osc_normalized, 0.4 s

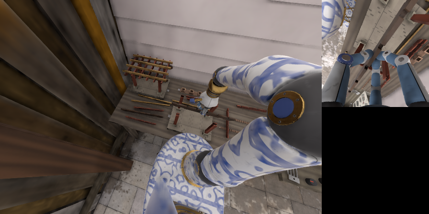R 352 30 266, -5 -1 -100, 100 -2 -5, 5, tips 0 -13 147, 6 6 145, -8 6 145. Base. Camera 2 170 824, 47 14 -87, 29 -96 0

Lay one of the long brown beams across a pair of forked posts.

[-0.176, 0.064, -0.090, 0.002, 0.000, 0.020, 1.00, 0.000, 0.000, 0.000, 0.007, -0.006, 0.000, -0.003, -0.006, -0.001, 0.000, 0.000, 0.000]
